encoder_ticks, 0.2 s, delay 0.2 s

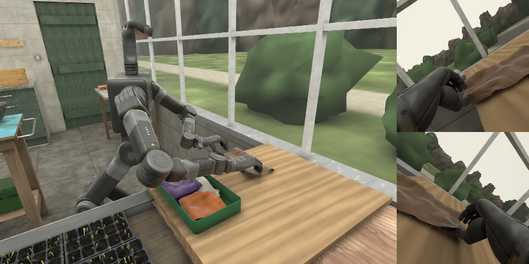R joints 29 58 -57 101 -31 -19 93, 536 -253 805, 56 19 -81, 77 25 59, 20, tips 15 30 124, 21 64 125, 4 65 125, -12 65 122, -27 67 109. L joints 53 10 -101 100 -22 -106 111, 450 -17 803, 60 5 -80, -77 -26 -59, 20, tips 15 -29 125, 21 -64 125, 4 -65 125, -13 -65 122, -27 -67 109. Torso joints 284. Base. Camera 196 -1177 1379, 9 93 -36, 99 -12 -4
2382,2712,1404,3196,1695,1835,3107,20,15,30,124,21,64,125,4,65,125,-12,65,122,-27,67,109,2656,2156,896,3185,1799,843,3307,20,15,-29,125,21,-64,125,4,-65,125,-13,-65,122,-27,-67,109,284,0,0,2048

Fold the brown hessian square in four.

2357,2727,1420,3214,1680,1834,3120,20,15,30,124,21,65,125,4,65,125,-12,65,122,-28,66,109,2622,2164,930,3207,1774,851,3270,20,15,-29,124,21,-64,125,4,-65,125,-13,-65,122,-27,-67,109,284,0,0,2048
